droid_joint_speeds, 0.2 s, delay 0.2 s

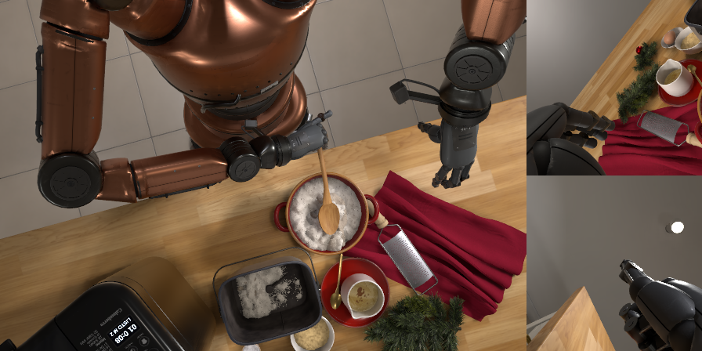R joints 38 95 43 113 15 1 -149, 336 144 971, 16 56 -81, -19 82 53, 0, tips 46 84 65, 19 39 47, 4 37 44, -10 35 39. L joints -25 10 -42 132 28 0 -49, 427 267 1189, 0 0 -100, -100 0 0, 81, tips 13 10 103, 18 -89 104, 3 -89 105, -11 -90 102. Torso joints 309. Camera 420 -19 1866, -5 1 -100, 26 96 0

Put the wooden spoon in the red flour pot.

[0.03, 0.19, -0.09, -0.29, -0.12, 0.16, -0.05, 1.00, 0.000, 0.000, 0.000, 0.000, 0.000, 0.000, 0.000, 0.000, 0.000, 0.000, 0.000, 0.000, 0.03, 0.00, 0.02, -0.01, 0.00, 0.00, 0.00, 0.00, 0.000, 0.000, 0.000, 0.000, 0.000, 0.000, 0.000, 0.000, 0.000, 0.000, 0.000, 0.000, 0.000]
